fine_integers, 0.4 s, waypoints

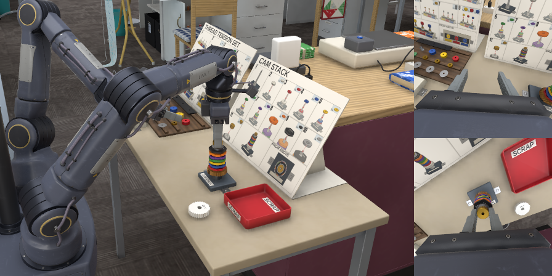R 520 -119 132, 0 0 -100, -34 -94 0, 26. L 461 95 131, 84 23 -50, 27 -96 0, 66. Base. Camera 23 -1162 723, 36 81 -45, 92 -40 1
52002,-11922,13165,-30933,5398,25,2576,46141,9466,13110,-25855,-3491,-14943,6633,0,0,0

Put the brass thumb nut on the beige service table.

51912,-12084,13403,-30896,-5643,28,0,46129,9469,13113,-25851,-3492,-14942,6633,-1,-3,3
